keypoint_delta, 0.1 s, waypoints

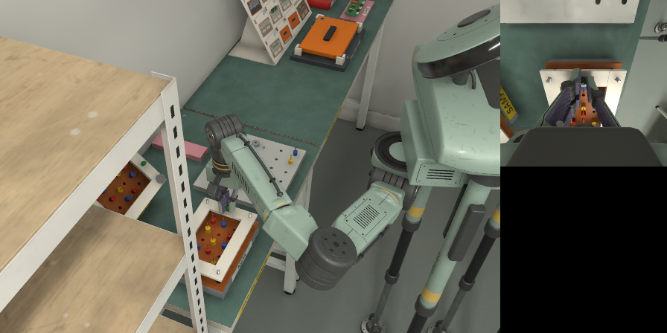R -60 1016 883, 0 100 -1, 92 0 -40, 9. Base. Camera 1094, 0 71 71, 100 0 0

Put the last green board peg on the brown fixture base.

R500501499489499507512499497 B500501500
